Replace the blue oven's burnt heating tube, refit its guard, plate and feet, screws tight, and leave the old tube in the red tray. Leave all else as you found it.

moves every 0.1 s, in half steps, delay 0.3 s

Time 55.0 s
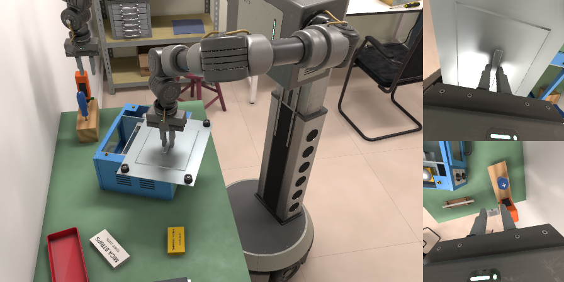C542 R391699548499600500401500489030e418612598 L468713471500600500402499518014e508613433

R594506419499516497500 L550494440e549486455
R594506419498514499500 L547494441
R594508419498514499500e514506422 L547496441
R595508418500514500500e524492411 L547494441498498499500
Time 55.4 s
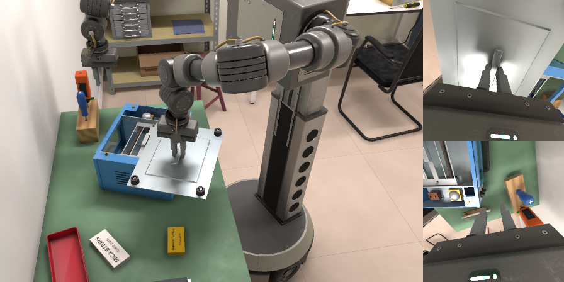C542 R409700532500600501400500499030e420610586 L477712460500600500402499518014e517612423

R593508417500514500500e530488408 L547494441
R591506420500514500500e531498411 L548494439
R586506427500514500500e531506419 L547496441
R567506442498512499500 L544494444
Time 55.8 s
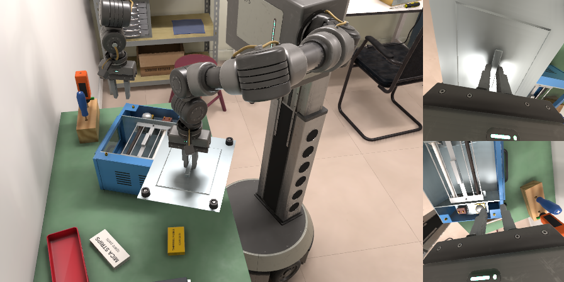C542 R427702516499600500400499509030e424609570 L486712448500600500402500518014e528610415

R547504459498508499500 L542496447
R525502481 L537494453
R510500494 L530496463
L521496477e534512481
